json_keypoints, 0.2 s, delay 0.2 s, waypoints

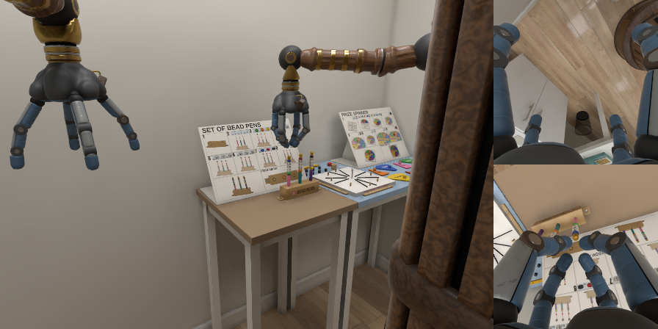R 592 -51 1014, 0 0 -100, 84 54 0, 22, tips 0 -21 179, 21 0 178, 0 20 178, -21 0 178. L 419 572 1090, 0 0 -100, 26 -97 0, 195, tips 0 110 179, 110 0 179, 0 -110 179, -110 0 179. Base. Camera -261 470 1225, 89 -37 -28, -39 -92 -2
{"right": {"points": [591.5, -51.0, 1133.6, 574.0, -62.4, 1013.6, 609.7, -39.6, 1013.7], "thumb": [0.0, -21.5, 178.6], "index": [20.7, 0.1, 178.3], "middle": [-0.3, 20.5, 178.4], "ring": [-21.0, 0.1, 178.5]}, "left": {"points": [419.6, 572.0, 1210.4, 447.5, 468.1, 1090.4, 391.1, 676.0, 1090.5], "thumb": [0.0, 109.7, 178.8], "index": [109.8, 0.0, 178.8], "middle": [0.0, -109.8, 178.8], "ring": [-109.8, 0.0, 178.8]}, "base": [0.0, 0.0, 0.000]}

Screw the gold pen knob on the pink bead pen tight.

{"right": {"points": [592.2, -51.1, 1132.0, 584.7, -71.2, 1012.0, 599.3, -31.0, 1012.0], "thumb": [0.0, -22.2, 178.8], "index": [21.0, 0.0, 178.5], "middle": [-0.3, 20.9, 178.6], "ring": [-21.4, 0.1, 178.7]}, "left": {"points": [420.3, 571.7, 1210.2, 447.0, 467.5, 1090.0, 391.9, 675.8, 1090.4]}, "base": [-0.2, -0.1, 0.000]}
